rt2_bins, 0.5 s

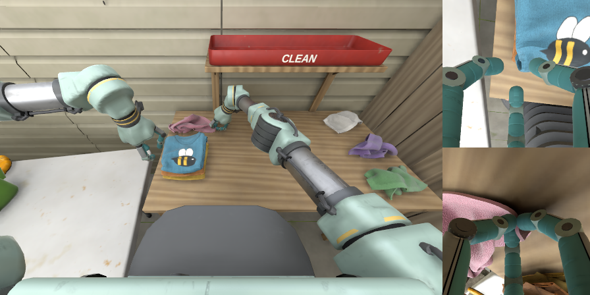R 716 32 20, 23 38 -90, -96 -6 -27, 0, tips 0 -7 143, 7 4 142, -7 -2 141. L 436 238 159, 17 0 -99, 63 -77 11, 33, tips 0 25 146, 21 -12 147, -21 -12 147. Base. Head 0 48. Camera 105 3 541, 67 0 -75, 0 -100 0

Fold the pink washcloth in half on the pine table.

0 128 128 128 128 128 128 201 128 128 128 128 128 128 128 128 128 128 128 128 128 128 128 195 128 128 128 128 128 128 128 128 128 128 128 128 128 128
